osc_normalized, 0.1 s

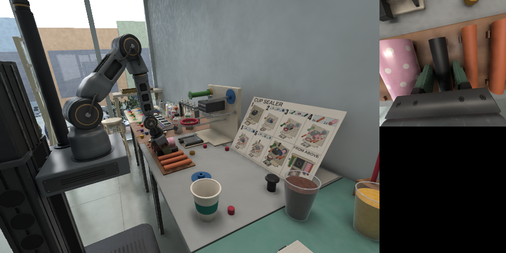R 386 92 31, 34 0 -94, 0 -100 0, 42. Base. Camera 151 -766 452, 39 87 -32, 90 -43 -7

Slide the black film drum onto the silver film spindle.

[0.001, 0.001, -0.002, 0.000, 0.000, 0.000, 0.55, 0.000, 0.000, 0.000]
